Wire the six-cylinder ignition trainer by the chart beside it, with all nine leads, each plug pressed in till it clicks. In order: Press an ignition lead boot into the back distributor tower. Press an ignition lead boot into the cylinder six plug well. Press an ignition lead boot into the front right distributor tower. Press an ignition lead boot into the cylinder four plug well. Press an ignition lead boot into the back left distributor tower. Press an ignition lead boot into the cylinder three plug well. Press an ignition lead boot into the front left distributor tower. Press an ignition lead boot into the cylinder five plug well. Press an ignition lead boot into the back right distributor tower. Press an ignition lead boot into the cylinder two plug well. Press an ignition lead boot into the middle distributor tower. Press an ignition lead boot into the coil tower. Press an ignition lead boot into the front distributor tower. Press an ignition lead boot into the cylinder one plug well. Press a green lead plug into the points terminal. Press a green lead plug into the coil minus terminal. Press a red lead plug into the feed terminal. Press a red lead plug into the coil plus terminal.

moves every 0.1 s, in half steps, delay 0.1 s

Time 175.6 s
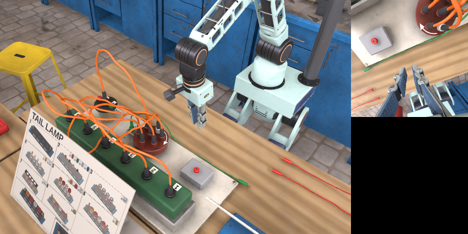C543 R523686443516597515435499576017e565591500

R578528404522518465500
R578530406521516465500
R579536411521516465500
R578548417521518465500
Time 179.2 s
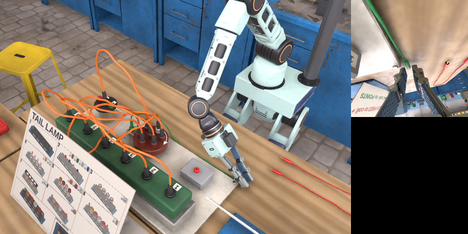C543 R559719413556571457561500579017e552603490

hold
hold
R500500500500498500500
hold
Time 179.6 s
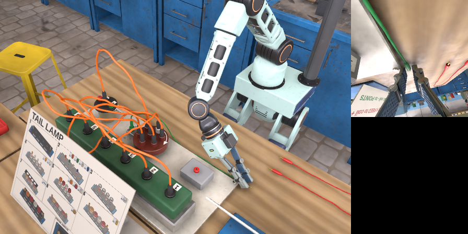C543 R559720413556571457560500580017e551604490

hold
R500498502500500500483
hold
hold
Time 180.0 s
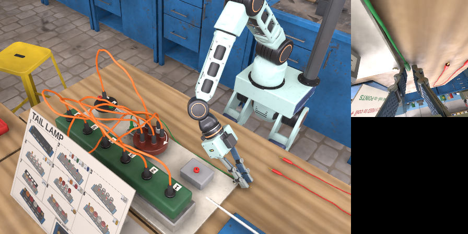C543 R559719413557571457560500580010e552603490

hold
hold
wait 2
R502498502
R505494507
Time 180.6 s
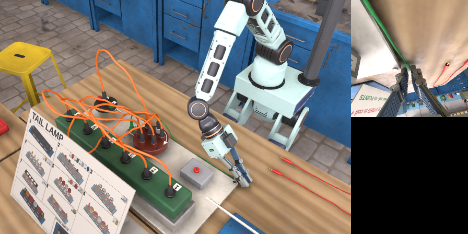C543 R559719413557571457560500580009e552603490

R513494517
R520498526
R516502521
R508504512500500500500
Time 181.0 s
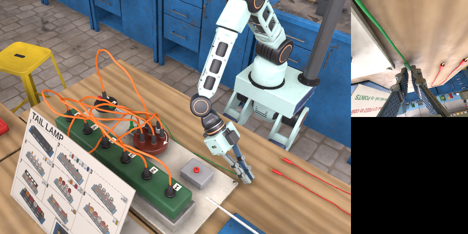C543 R562719417556571457560500580009e553601492

hold
R502502500
hold
hold
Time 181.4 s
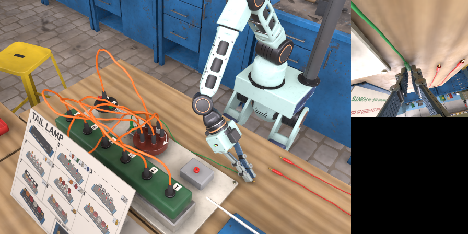C543 R563719418556571457560500580009e553601493

R500500500500500500514
R500500500500500500508
hold
hold
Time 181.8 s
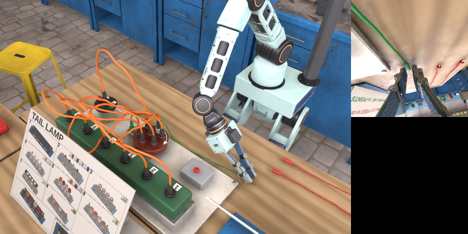C543 R563719418556571457560500580018e553601493

R498500502
R490500508
R483502513
R486502510
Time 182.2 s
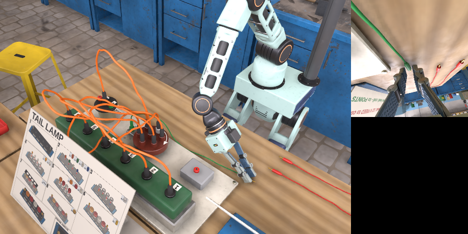C543 R562719419556571457560500580018e553601493

R493504505
hold
hold
R500502500500500500491
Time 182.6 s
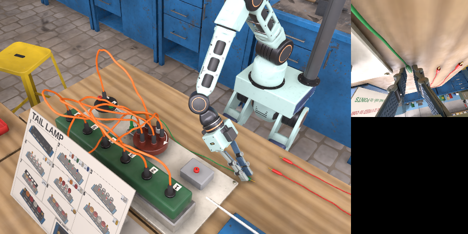C543 R560720420556571457560501580018e552601493

R500502500500500500491
R500502500500500500492
R500500500500500500489
hold
hold
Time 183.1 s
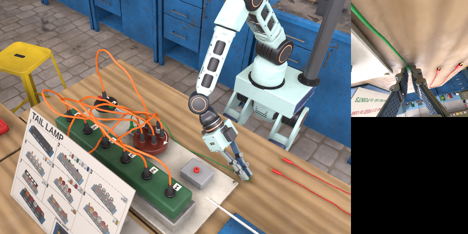C543 R560720420556570457560501580010e552601493

hold
hold
R500494500
R498464502497498504500
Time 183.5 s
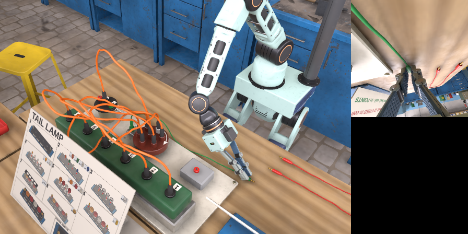C543 R560720420556570457560501580009e552601494

R490430508494496511500
R467412523488490524500
R444410539479484535500
R428420548476480540500
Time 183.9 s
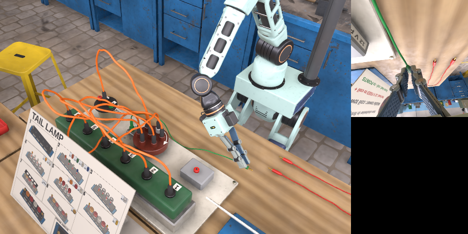C543 R553702425547575453553519583009e563590505

R422432551480480541500
R419444553483480540500
R415448554484480542500
R413450553486480542500
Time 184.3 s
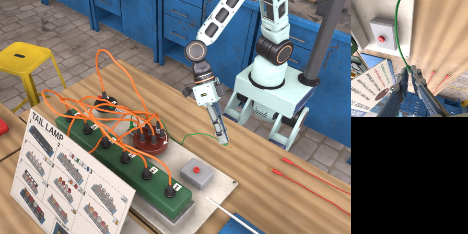C543 R538690435532579448534542584009e571585514

R411452555488478543500
R411456555490478543500
R409454557492480545500
R410458557494480544500
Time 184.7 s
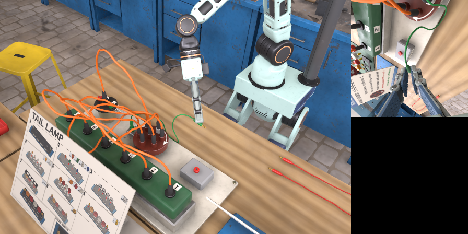C543 R516679449511582444500556583009e578582523

R409460557496478544500
R407466556498478544500
R404472558500480547500
R400480561502480547500
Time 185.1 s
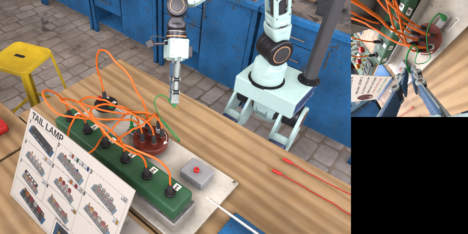C543 R498671460496582443472554579009e579581525

R396486560504480547500
R395496562506480548500
R400508561506480546500
R400520557508482546500
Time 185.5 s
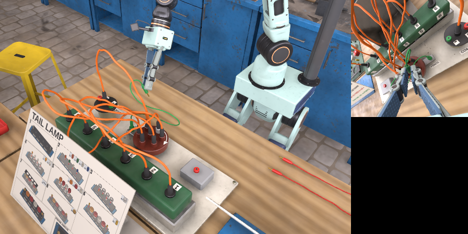C543 R476669473476579443444537574009e574582526

R401532553512482547500
R404544546514484545500
R408554534515486543500
R431556512509490528500
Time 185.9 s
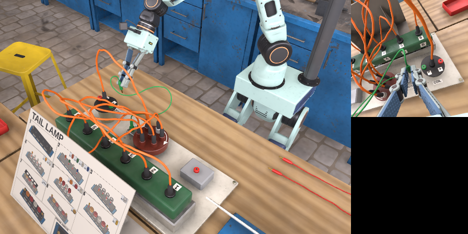C543 R452678484457572445425505566009e559587528

R459552493504496513500
R480532488
R495510493
hold
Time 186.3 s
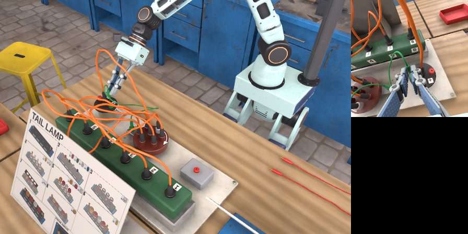C543 R446686484454570446424500565009e553591528

hold
hold
hold
R502512500500500502500
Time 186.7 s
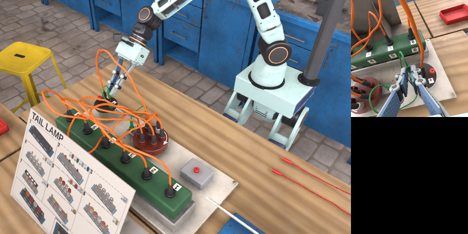C543 R446686483454570446424500565009e553591528

R502522502502500502500
R502520502502500502500
R502514502
R500514500
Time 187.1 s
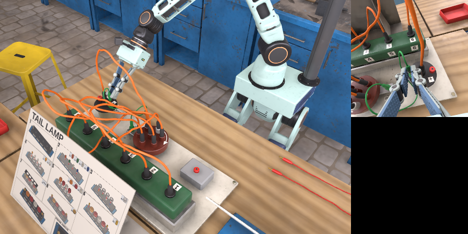C543 R447689484453570446424498565009e552591529

R500516500
R500510500
hold
hold
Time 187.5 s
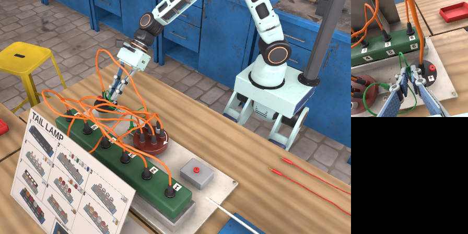C543 R447691484452569446424498565009e551592529

R502514500
R502522500
R502524500
R502522500
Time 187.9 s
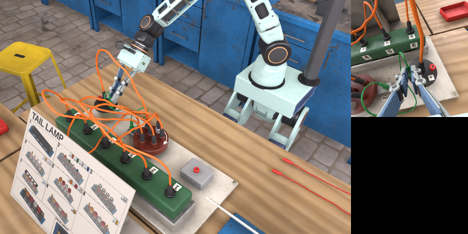C543 R447693484452569446424498565009e550592530

hold
hold
R502504500
R502498500
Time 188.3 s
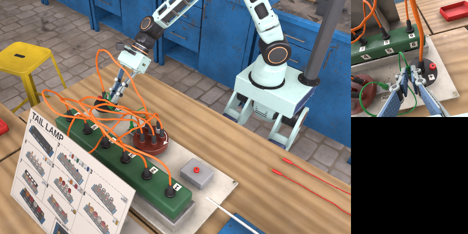C543 R447694484452569446424498565009e549593530

R502496500
hold
hold
R502496500500500500514
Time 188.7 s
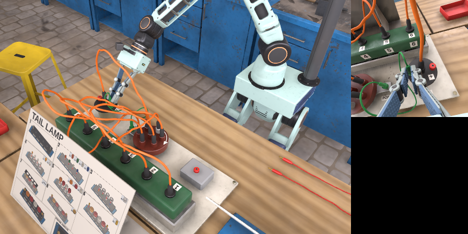C543 R447694484453570446424498565009e550593530

R502496500500500500508
hold
hold
R507490507
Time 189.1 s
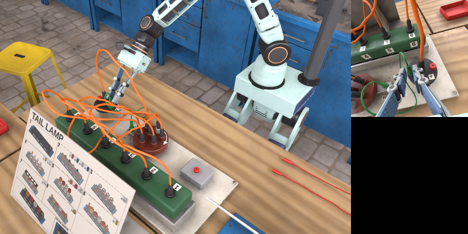C543 R447693484453570446424498565018e550592529

R519474520
R547458519505494497500
R584452505512484490500
R607458483519476485500
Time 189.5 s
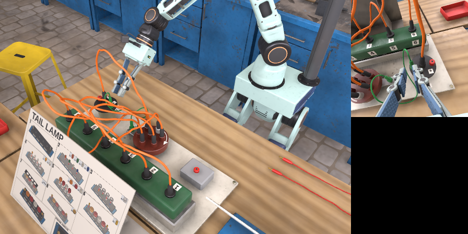C543 R454687487455572446422498562018e556589530

R612472465526470482500
R612484453528468481500
R613492445530466481500
R614496441531466483500
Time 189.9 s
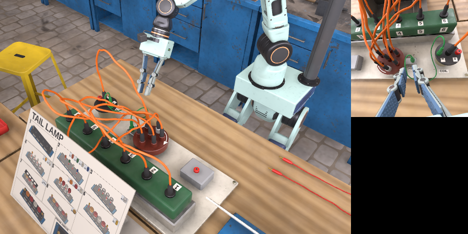C543 R482681478478587455409498541018e574582526

R610498441533466488500
R608502440532468490500
R608504440532468492500
R611508439532468492500
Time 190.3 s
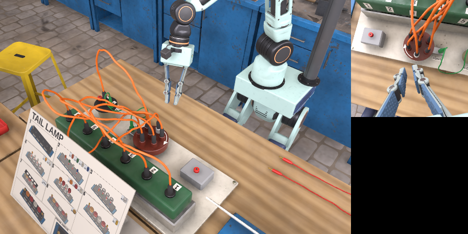C543 R502681467492595471402498521018e579581524

R613510437534466494500
R613514437533466496500
R611516439533468500500
R606518440530470501500
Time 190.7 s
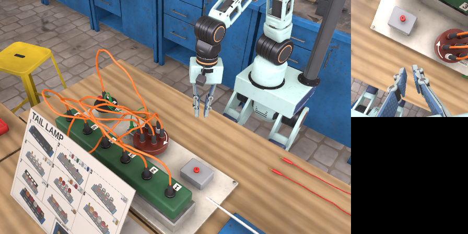C543 R527684453499600495400498496018e582581519

R608520440530470501500
R608520440530468503500
R608520442530468505500
R608520442529470509500
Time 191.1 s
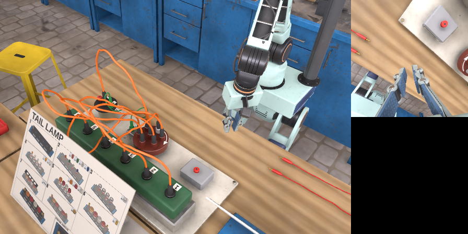C543 R553688439493598520405499469018e580586503

R610522441528470511500
R611524439528468511500
R610524443526470513500
R612526443526470515500
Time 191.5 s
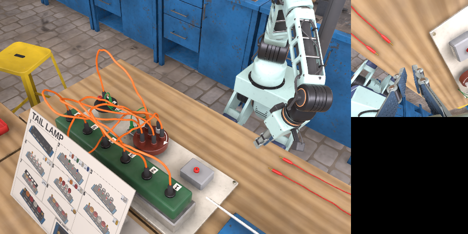C543 R577693427477590537414499448018e584596480

R612530443525468517500
R608540444525468519500
R602550451523470520500
R579558466517474517500
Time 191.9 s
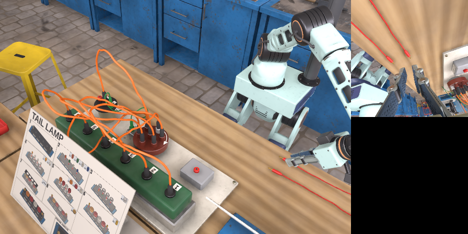C543 R599700416458579545427500432018e595611463

R539560487510482512500
R506544499505490507500
R496520501
hold
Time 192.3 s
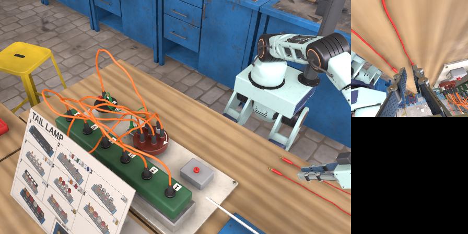C543 R607710413446571546435500424018e608626453

hold
R500500500
R486504510500498500500
R461508525500494500500
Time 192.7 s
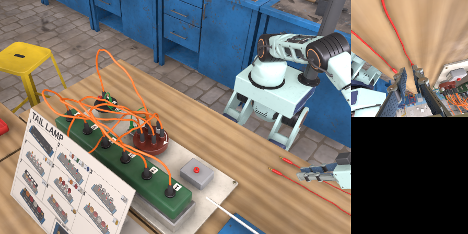C543 R605711414446571545436499424018e607625454

R442514538500492500500e460458521
R440518542500492500500e457462523
R449526534500492500500e471474517
R468532521
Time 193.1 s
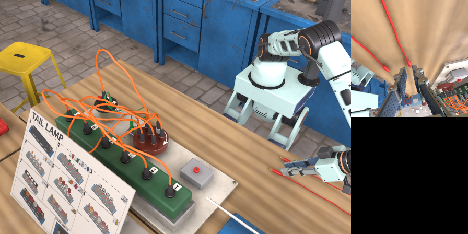C543 R593715422443571541440499420018e599617458

R484530509
R495524505
R500514502
hold
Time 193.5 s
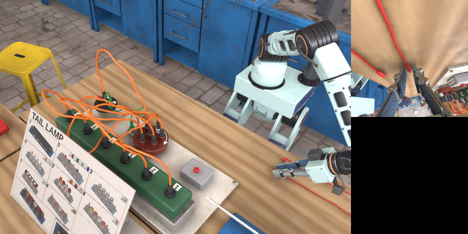C543 R591720424443571541441499420018e599619457

hold
R500502498500498498491
R500502498500498498491
R502502500500500500485
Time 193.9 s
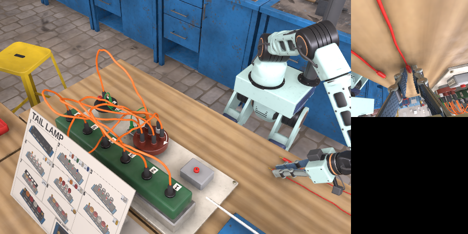C543 R591720423443571541441500419010e599619457

R502502500
hold
hold
R498480500497502495500
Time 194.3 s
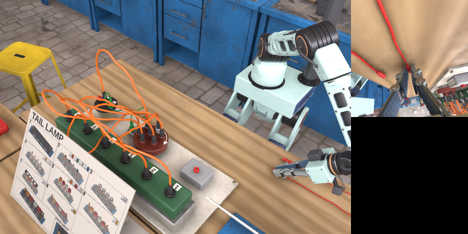C543 R591720423443571541441500419010e599619457

R494444499492504490500
R479416502483510481500
R455412504475516469500
R430418504469520460500
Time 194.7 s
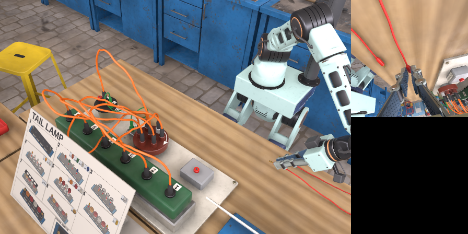C543 R588708424452580537437498422010e594609465

R414428503463522457500
R410440502460522460500
R406448503460522464500
R404456503460520464500
